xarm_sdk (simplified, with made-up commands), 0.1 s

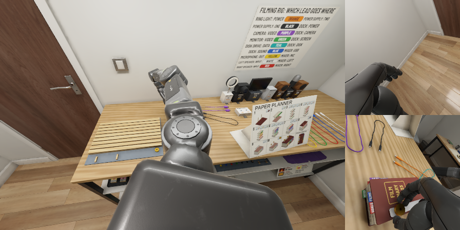R 185 -726 89, 0 -1 -100, -86 51 0, 27, tips 15 26 124, 24 68 125, 6 68 125, -10 41 61, -22 40 56. L 271 340 515, 0 0 -100, -100 0 0, 96, tips 15 12 123, 21 -106 124, 4 -106 125, -13 -107 122, -28 -104 102. Base. Head -77 44. Camera 12 -82 622, 15 -70 -69, -97 -22 1
right.set_servo_cartesian([185.4, -725.7, 88.9, -179.8, -0.3, -120.6])
right.set_gripper_position(242)
right.move_thumb(15.1, 26.1, 123.7)
right.move_index(23.9, 68.5, 125.2)
right.move_middle(5.9, 68.4, 125.0)
right.move_ring(-9.9, 41.0, 61.4)
right.move_little(-21.5, 39.8, 55.6)
left.set_servo_cartesian([270.8, 339.6, 515.2, -180.0, 0.2, -90.1])
left.set_gripper_position(850)
left.move_thumb(15.0, 12.0, 123.1)
left.move_index(21.1, -105.7, 124.2)
left.move_middle(4.0, -106.2, 125.3)
left.move_ring(-12.6, -106.9, 121.5)
left.move_little(-28.2, -104.4, 102.2)
base.move(0.0, 0.0, 0.0)
head.move(-77.1, 43.7)

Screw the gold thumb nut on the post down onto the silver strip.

right.set_servo_cartesian([184.5, -724.2, 93.3, -180.0, 0.0, -102.1])
right.set_gripper_position(245)
right.move_thumb(15.2, 25.7, 123.8)
right.move_index(23.9, 68.1, 125.2)
right.move_middle(5.9, 68.5, 125.0)
right.move_ring(-10.0, 40.6, 63.4)
right.move_little(-20.9, 39.5, 57.4)
left.set_servo_cartesian([271.1, 339.8, 515.1, -180.0, 0.2, -90.1])
